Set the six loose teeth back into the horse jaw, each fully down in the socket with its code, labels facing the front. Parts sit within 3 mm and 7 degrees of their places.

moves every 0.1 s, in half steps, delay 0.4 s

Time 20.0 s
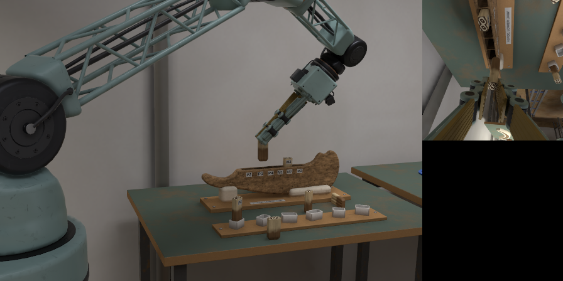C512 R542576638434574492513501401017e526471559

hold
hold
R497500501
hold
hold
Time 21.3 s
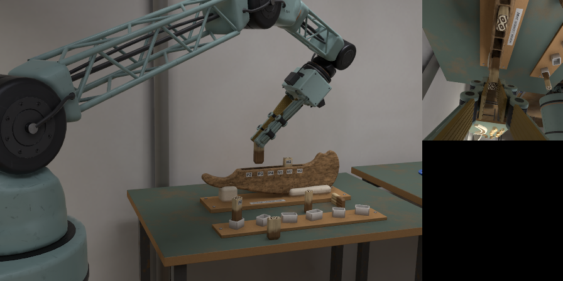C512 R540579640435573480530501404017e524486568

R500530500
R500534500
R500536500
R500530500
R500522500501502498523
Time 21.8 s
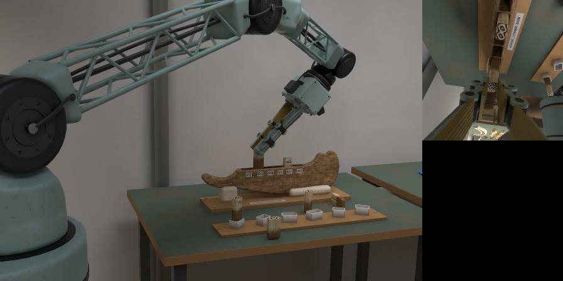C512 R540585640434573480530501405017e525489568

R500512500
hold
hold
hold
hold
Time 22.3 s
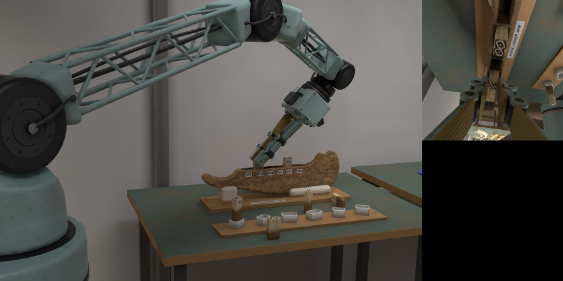C512 R540593640434573481529501404017e526493569

hold
hold
R503492502
R511480502503502499500
R521466500510508503500
R530458497515516506500
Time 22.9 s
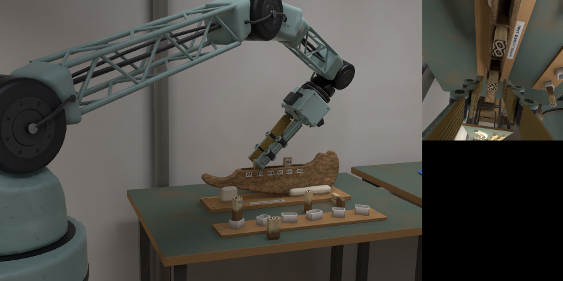C512 R540593640435573481529501404040e525492569

R536460491522526510500
R534466485525536517500
R535474483524542519500
R531486483523546520500
R525490480521548519500
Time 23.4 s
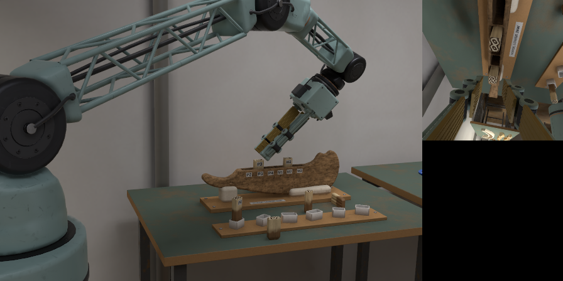C512 R545586640432572492521509403040e528487565

R524494479516550516500
R521496480513550514500
R518500481509552512500
R517502480503552511500
R514500480499552509500
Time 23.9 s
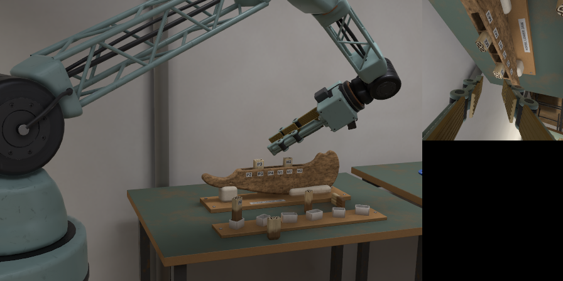C512 R552581636425559531483528406040e540469544

R513502482497552505500
R511504481492550502500
R510506483488550500500
R509506484486550496500
R509508484481548493500
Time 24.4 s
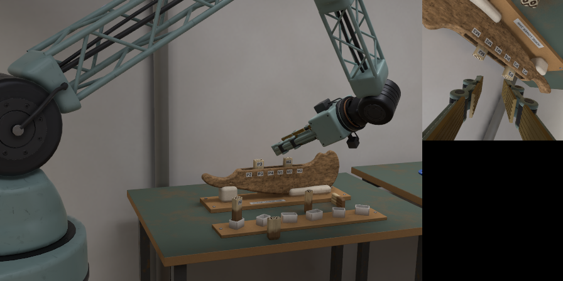C512 R557581630447546572433529432040e541452528

R509510484476546493500
R511510485474546494500
R510512487472546493500
R512514488470546492500
R513514489469544494500
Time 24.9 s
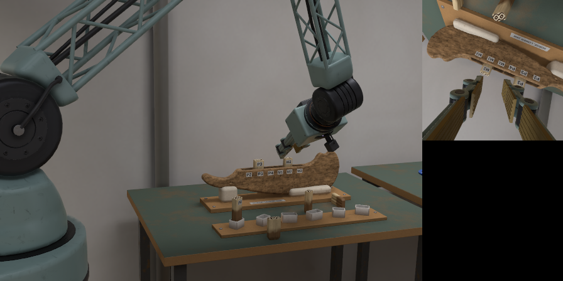C512 R560583625486554583408525468040e530434523

R512514491470542499500
R512516491473542503500
R513514494476538505500
R512514495480534507500
R515512497482532511500
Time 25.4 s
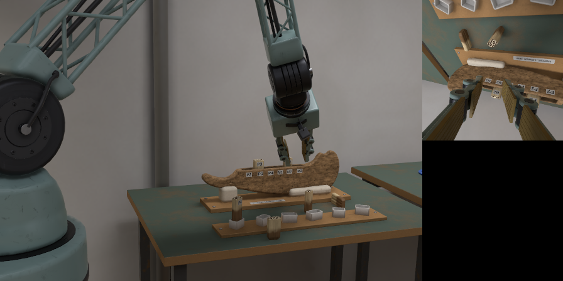C512 R563588621520573566403524502040e511421528

R515514497485532514500
R521516496487536518500
R522516494490534522500
R522512494494528522500
R516512493498524520500
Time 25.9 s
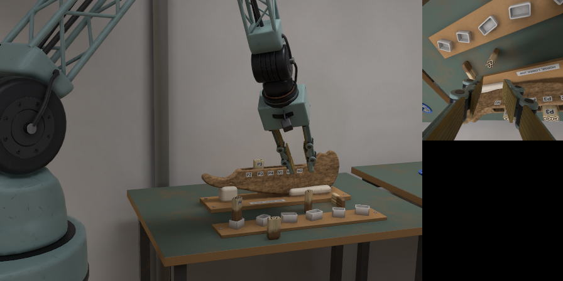C512 R566592618530585543406518530040e501419534

R509514496498518515500
R505510499498512511500
R505506499500508507500
R504506498
hold
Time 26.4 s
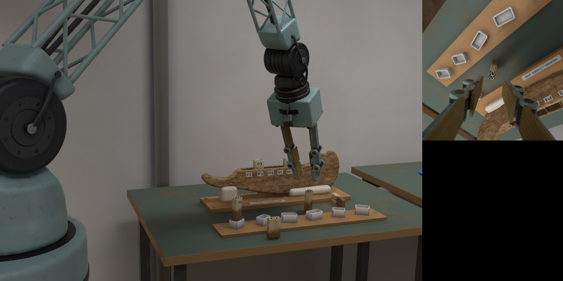C512 R570597616523593530415505552040e504423537

hold
hold
R501506503
R502514504
R504528505
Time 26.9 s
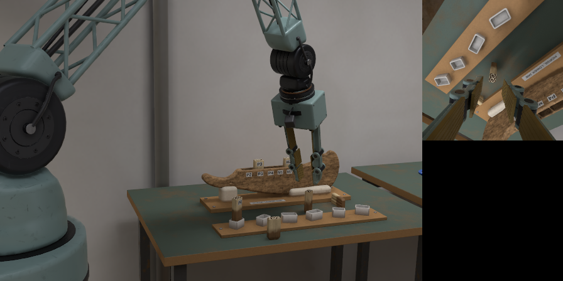C512 R571598615520594528418500558040e507425537

R506536506
R505536507
R504532505
R502524504
R502516504
hold
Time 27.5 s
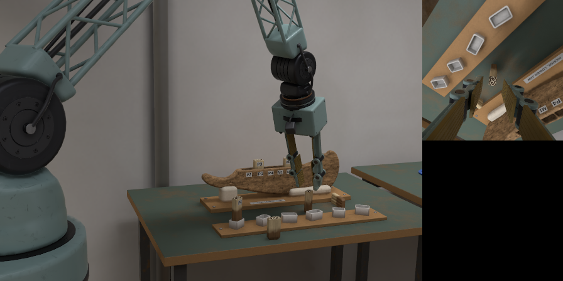C512 R572604616520594528418500558040e509429540

R500502500
R500500500500500500460
hold
hold
hold
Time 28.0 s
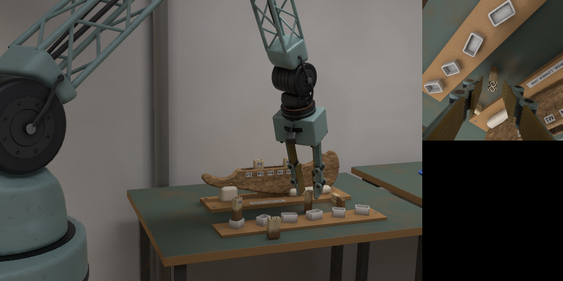C512 R572610617520594528418500558040e511434543

hold
hold
hold
hold
R500490500
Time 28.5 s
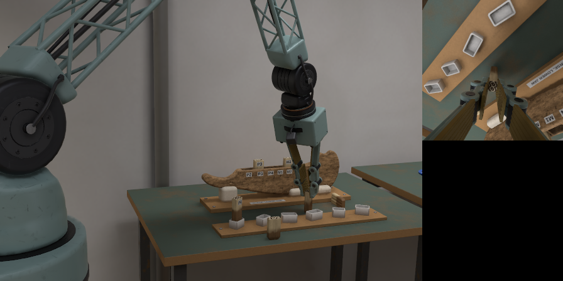C512 R572610618520594528418500558015e511434543

R500478500500498500500
R496460502500490500500
R494448506500480500500
R492446509499470502500
R491454516499464502500
R491458520501456503500
R486460520502450501500
R488464521502446501500
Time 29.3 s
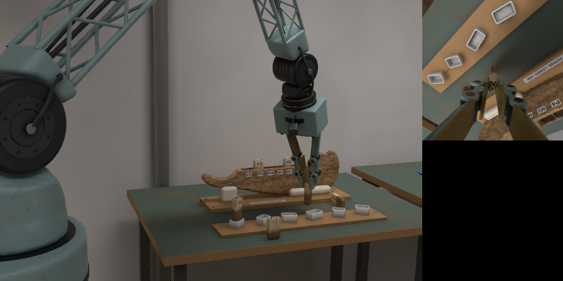C512 R572602618518594529414501551015e509429539

R488470521501446503500
R488472521501446503500
R488476521502446501500
R488480521502448501500
R488480521502448501500
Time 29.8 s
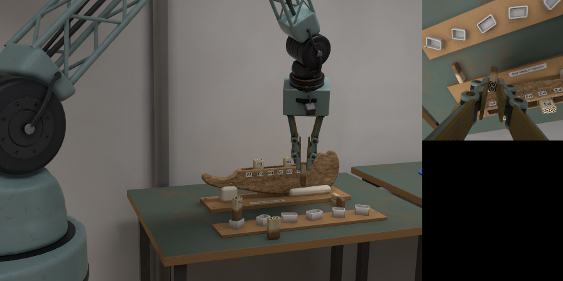C512 R569590623504594533401501510015e509425535

R487480522501446503500
R485482521501446503500
R485488521502448501500
R486486520502448501500
R488486521502448501500
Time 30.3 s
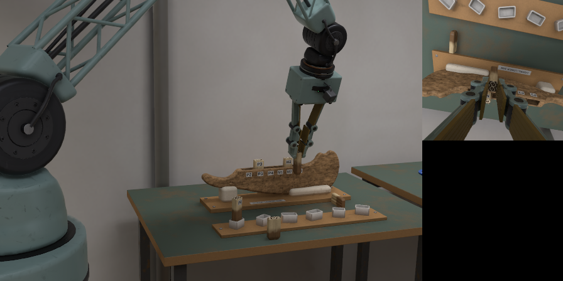C512 R565584628489594531406500465015e513429536

R488488521500448500500
R485488521499448502500
R485490521499448502500
R487492522500446500500
R487492522502446501500
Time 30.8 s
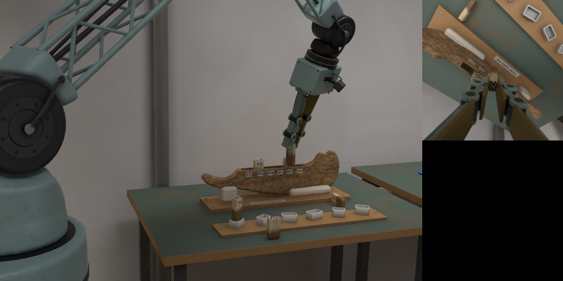C512 R561578634473594520440500420015e516438543

R485494521500448500500
R486496520500452500500
R487496518500456500500
R489498515499464502500
R491502511499474502500
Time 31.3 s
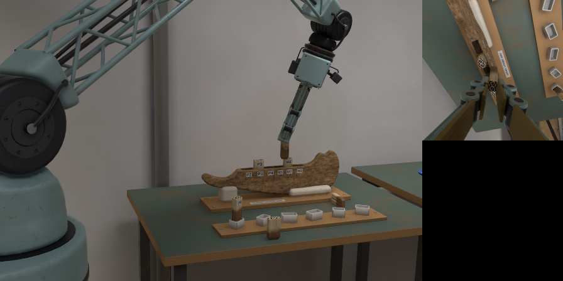C512 R558575639467594505483500401015e516450553

R496504507500484500500
hold
R499500502500498500500
hold
hold
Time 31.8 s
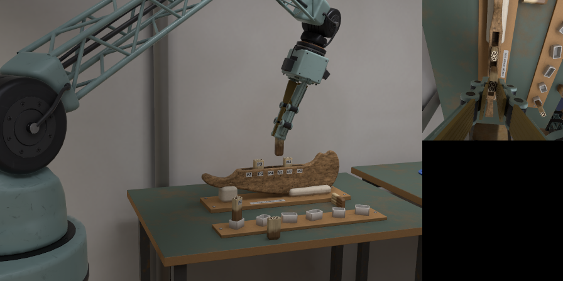C512 R554574644467594490527499404015e514460562

R500502500
R500508500
R500516500
R500528500
R500536500
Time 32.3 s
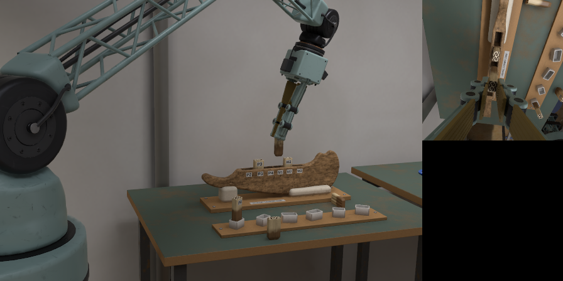C512 R554575645468594489530499405015e514461563

R500534500
R500528500
R500524500
R500526500
R500532500
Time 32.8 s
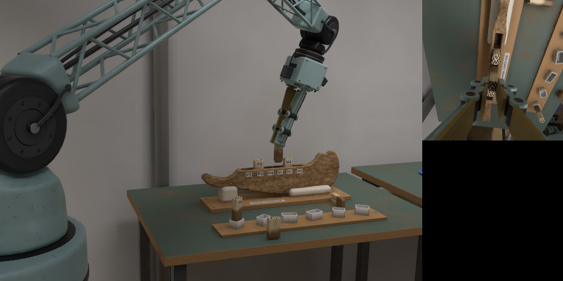C512 R554579645467594489530499405015e515464564

R500536500
R500528500
R500520500501500498524
hold
R500502500
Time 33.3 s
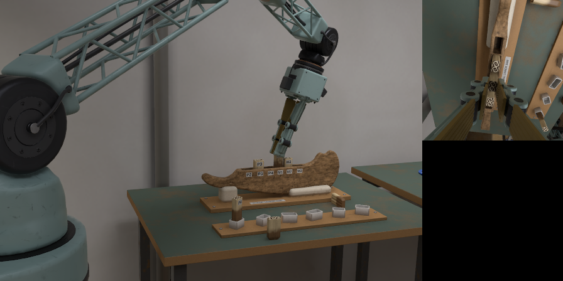C512 R554587645467594489530499405015e516467565

hold
hold
hold
hold
hold
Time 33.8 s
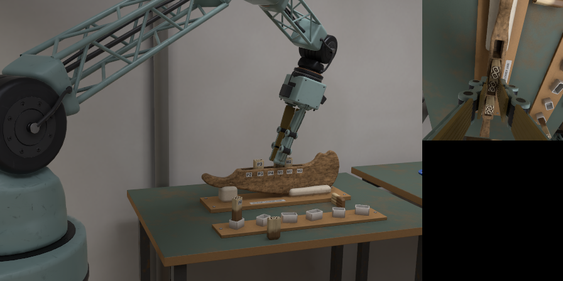C512 R554593645468594489530499405027e516469566

R503490499
R506476501500502500500
R515454502501506498500
R524440502501514494500
R537432501503528488500
R545438498504540481500
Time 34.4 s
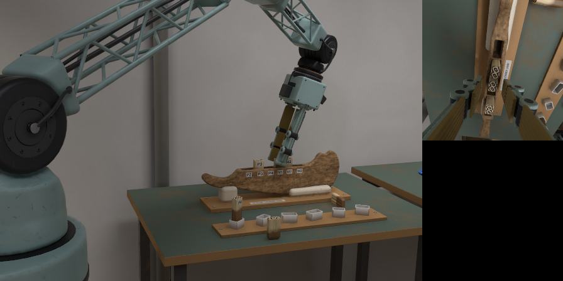C512 R554593645468594489530499405039e516468566

R547456495502548476500
R544474496501550475500
R541490496497548473500
R541498494495548474500
R540506495492550474500
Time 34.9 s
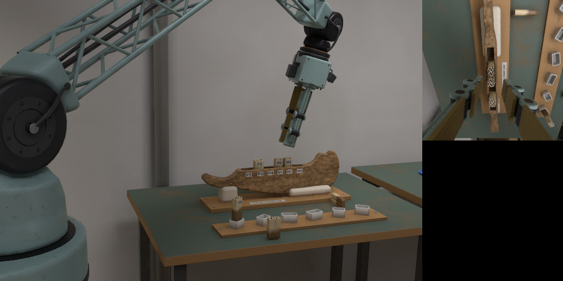C512 R561579645473596495514499401040e515457559

R540514495489550475500
R537524496486550476500
R539528497486550476500
R540534495484548477500
R539542493482548480500
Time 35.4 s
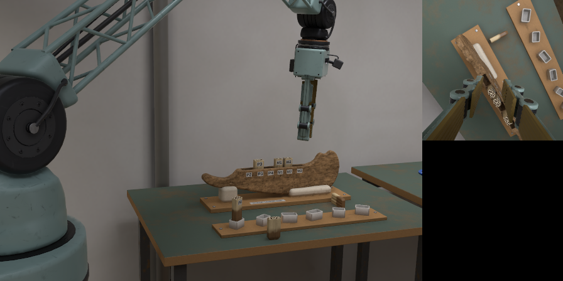C512 R574574643497600500462499408039e510447556

R538550494481546482500
R537554492479544485500
R533558491482538487500
R529562489484530491500
R525558489486526492500
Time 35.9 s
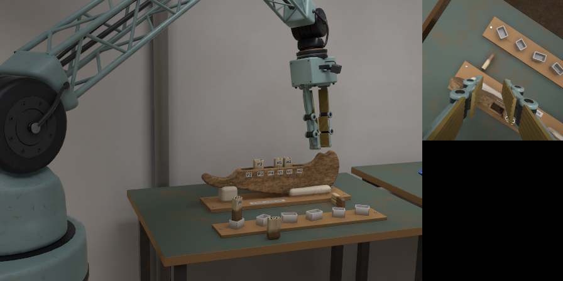C512 R584580642512598486427499432040e510459564

R523566488487522495500
R519572483489516496500
R512560484493510496500
R503540490
R502518497
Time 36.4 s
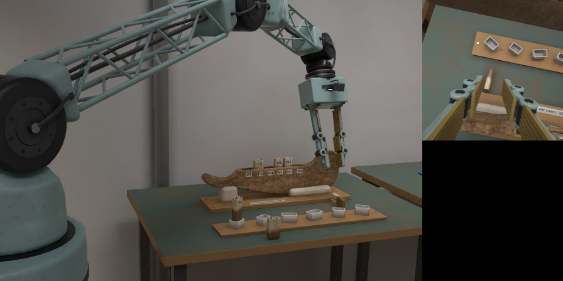C512 R594596640512593466406500466040e517490575

hold
hold
R498498499500500500500
hold
R501504498
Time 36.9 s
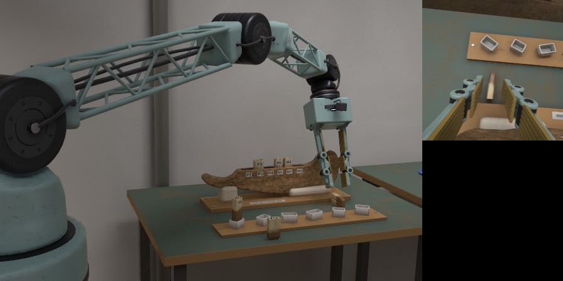C512 R597609637511591460403500474039e520506577

R502510497
R501524494
R502534492
R503538490
R503534490
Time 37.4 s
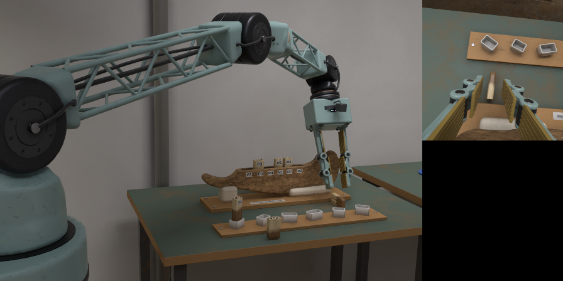C512 R597609636511591460403500474039e520506577

R502526492
R502518497
R501508498
hold
hold
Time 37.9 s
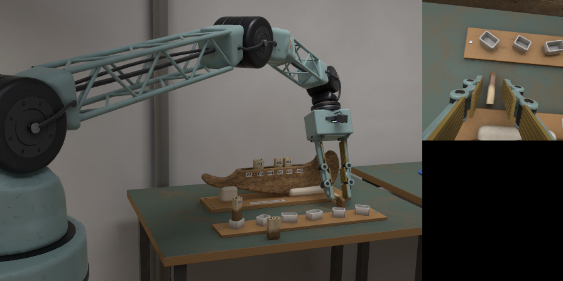C512 R597617634511591459403500474040e521508577

R500500500500500500460
hold
hold
hold
hold
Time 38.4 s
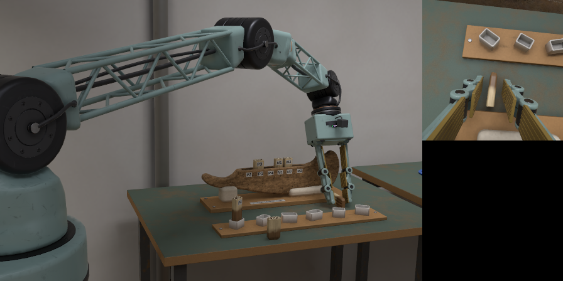C512 R597620633511591460403500474039e522509576

hold
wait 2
R500490500
R500480500501500498500
R498476499505500496500
R497482498510500494500
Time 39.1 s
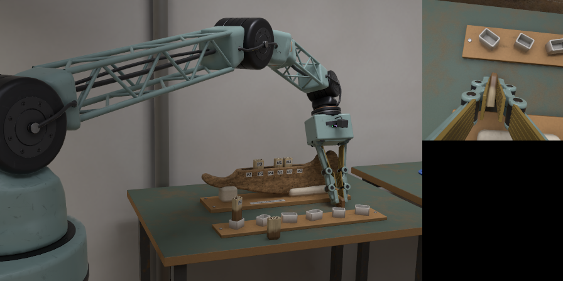C512 R597620633511591459403500474013e522509576

R498484496517500491500
R497486494522502490500
R495486493529504489500
R495486493535504488500
R494488490541506489500
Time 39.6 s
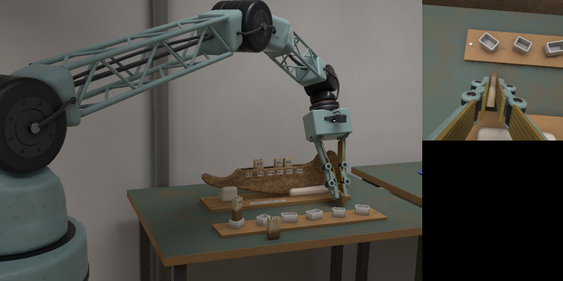C512 R597616633514592464403505474013e520499575

R493490489544506488500
R493492489546508492500
R494494490547510495500
R497496489548512498500
R496498491548512498500
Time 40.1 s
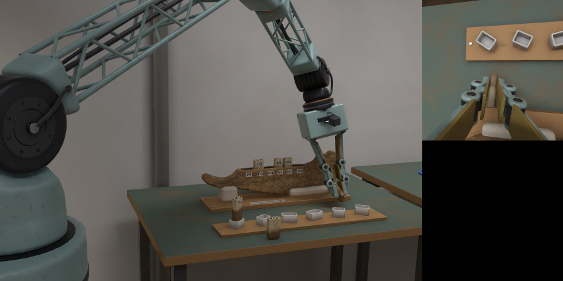C512 R596614631525596488404522481013e516466564

R496500491548514500500
R496506491550514501500
R495508488550514501500
R483514493551514504500
R493510496550514506500
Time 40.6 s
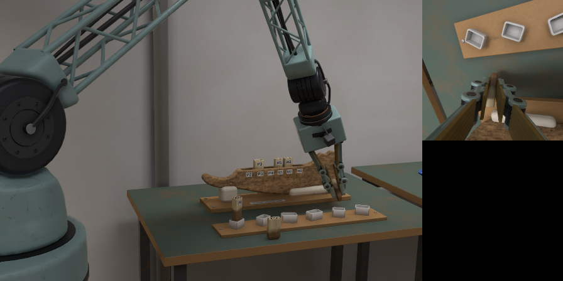C512 R594613628534589531406533507013e517445549

R498512496552512507500
R498516496552510507500
R500520496550508506500
R499520497541506505500
R501522498530504504500
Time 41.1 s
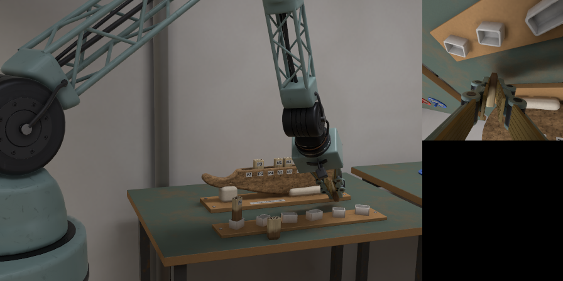C512 R592614626539571559408523532013e525446542

R503522499520504502500
R503520499511502502526
R502512501
hold
hold
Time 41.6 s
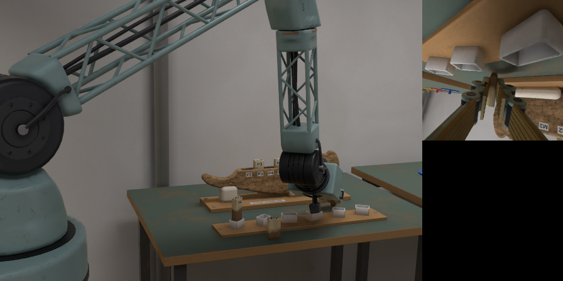C512 R591618625541544580411502545013e538464542

hold
hold
hold
hold
R500492500
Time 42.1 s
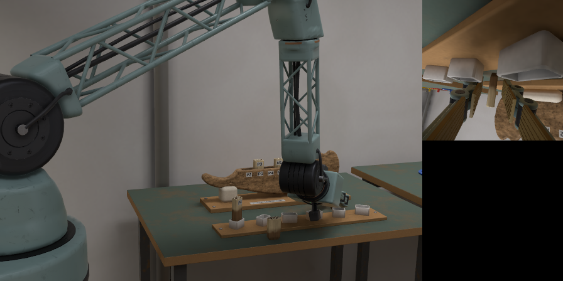C512 R592620625541542581411500546039e541469543

R500482500
R498466499496500502500
R498454499491500504500
R498448496483500509500
R498452496476500514500
R496454495470500515500
R496460495468500516500
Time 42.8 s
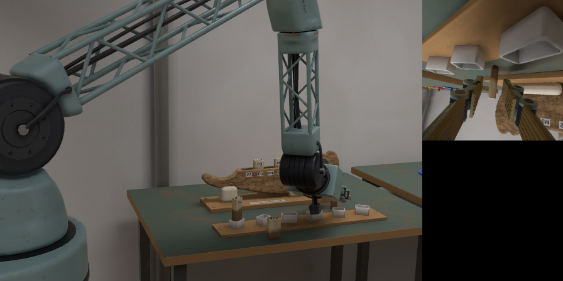C512 R592615625541544580411500546039e539464542

R496466495468500516500
R499472495470500515500
R499480497477500512500
R503490499482500508500
R502496501488500505500
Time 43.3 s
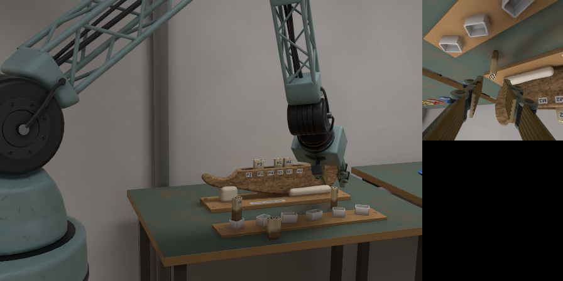C512 R591603624534565567411500546040e527442535

R502500501494502503500
hold
hold
hold
R501506503
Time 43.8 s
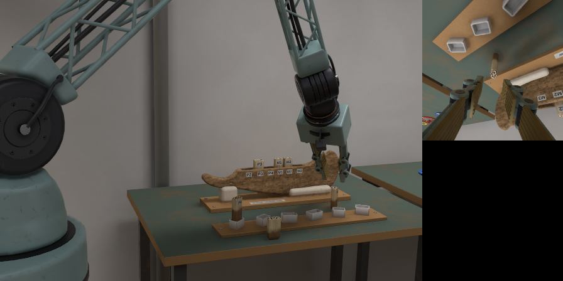C512 R591599623528579555411500546040e521433533

R501514505
R504526509
R506534510
R507534511
R506530510
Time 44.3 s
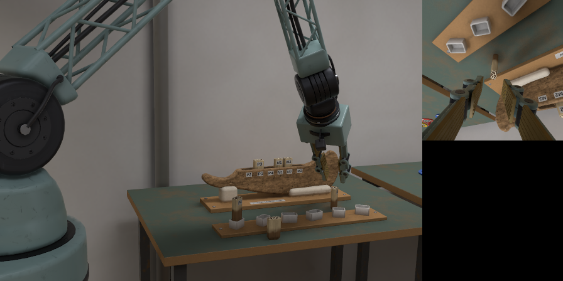C512 R591600623528579554411500546040e520434534

R504522509501502498500
R503514506
R501506503
hold
hold
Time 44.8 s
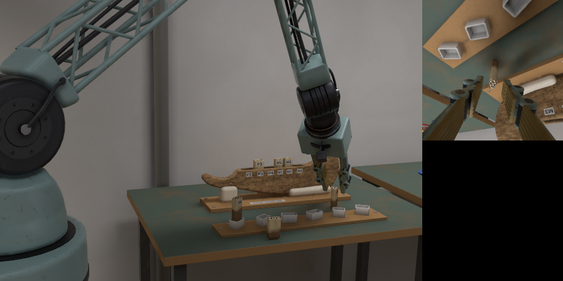C512 R592609626528579554411500546039e524441538

R500500500500500500460
hold
hold
hold
hold
hold
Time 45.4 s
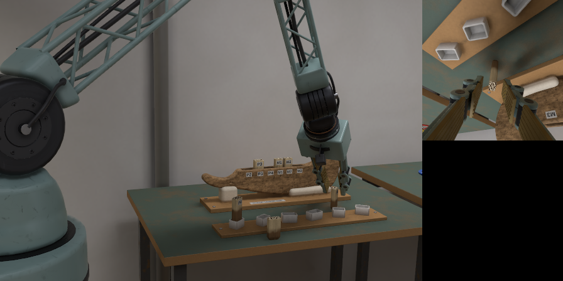C512 R592610627529579554412500547040e524442539

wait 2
R500490500
R500478500
R495456501500504500500
R492440507503508499500
R485434510504512498500
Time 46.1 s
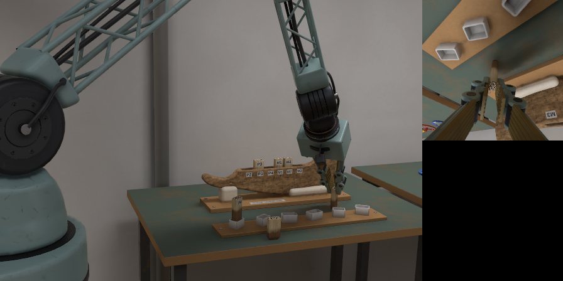C512 R592610627529579554412500547013e524442539

R480440514505514496500
R479448516506516494500
R482454515505516496500
R479464516505516496500
R479466516505516496500
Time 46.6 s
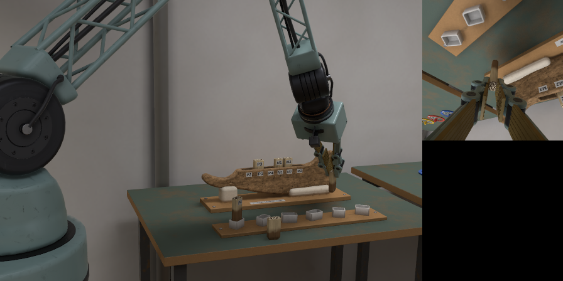C512 R590596628534577554415500553013e517433537

R479466516505518496500
R481470517504518498500
R480474518502518497500
R480474518501518498500
R479474516501520498500
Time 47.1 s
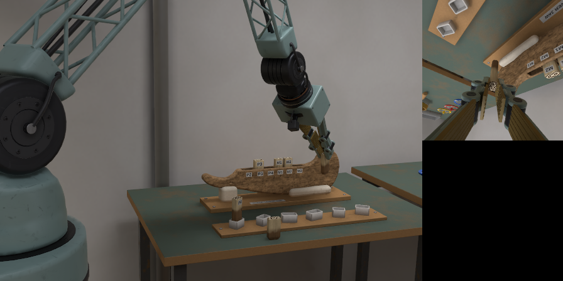C512 R584585632545573552424500565013e506425538

R479478516498518499500
R481482517498518499500
R483482518499518502500
R482484519499518502500
R482486519498518503500
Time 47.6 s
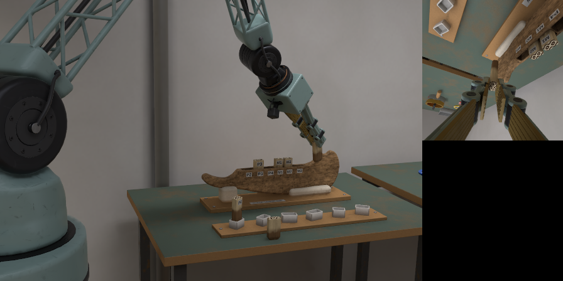C512 R579577637554571545436500577013e495422542

R483486520498518503500
R483488518497518505500
R480492518496520507500
R480500523496520507500
R480510523496520507500
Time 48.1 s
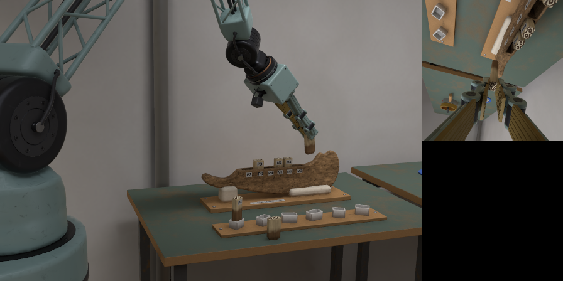C512 R574573643559573534450500587013e486421547

R484516519499516506500
R492518509500510504500
R496516502
hold
hold
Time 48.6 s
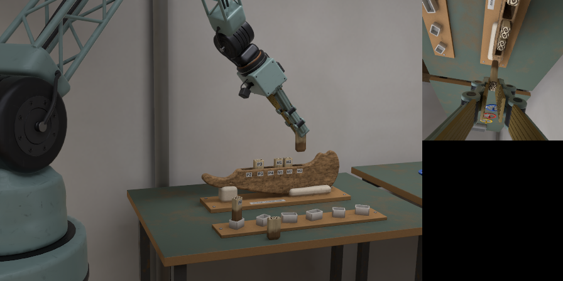C512 R568573648559578520467500594013e481424554

hold
R502502501
R502510501
R500520500
R500532500
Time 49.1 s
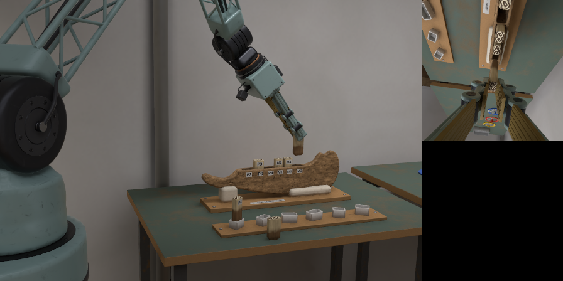C512 R567575649559579519470500595013e480427557

R500540500
R500538500
R500530500
R498530499
R500536500
